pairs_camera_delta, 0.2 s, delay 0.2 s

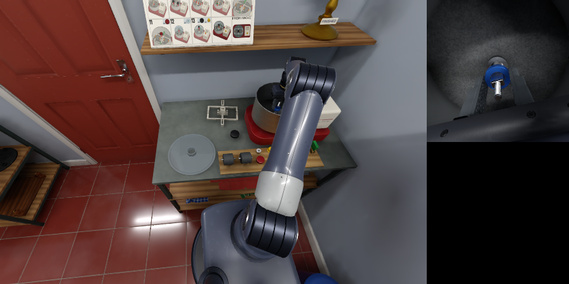R 340 -188 865, -1 57 82, -100 6 -5, 34. Base. Camera 773, 0 -57 -82

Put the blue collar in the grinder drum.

position x=+0 y=+10 z=+15 rotation rx=+0.1 ry=+0.0 rz=+0.0 grip=-11
